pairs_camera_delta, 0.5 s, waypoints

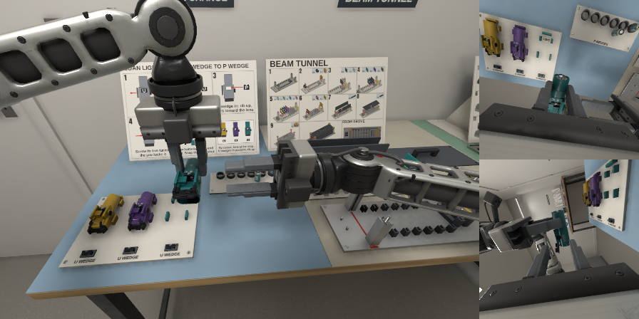R -10 32 330, -100 5 -7, 0 81 59, 40. L -83 15 355, 0 80 60, 100 -4 5, 28. Base. Camera 397, 0 -80 -59

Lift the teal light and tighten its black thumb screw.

R: position x=-34 y=+2 z=-2 rotation rx=+0.0 ry=+0.0 rz=+0.1 | L: position x=-3 y=-6 z=-6 rotation rx=-0.1 ry=-0.7 rz=-0.4 grip=-28 | base forward=+0 left=+0 turn_left=+0.0
